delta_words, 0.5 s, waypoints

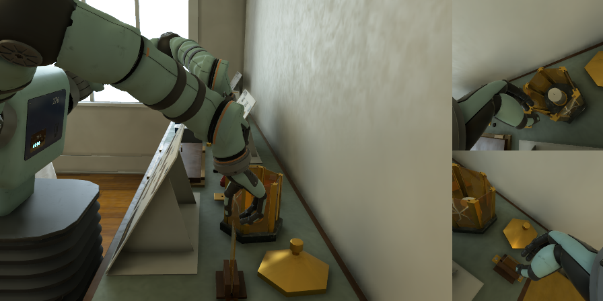R 29 306 582, -32 93 20, 95 32 4, 16, tips 13 25 104, 18 53 105, 4 54 105. L 26 255 828, -17 98 -11, -79 -21 -58, 16, tips 12 -26 105, 18 -53 105, 4 -54 105. Base. Camera 469, 1 29 96, 100 -3 0

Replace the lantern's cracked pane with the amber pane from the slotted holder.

R left 3 near 2 tipleft 1 open 1t500500500i500500500m500499500 L right 12 down 33 near 52 tipnear 2 ccw 3 tipleft 2 open 1t500500500i500500500m500500500 B500500500
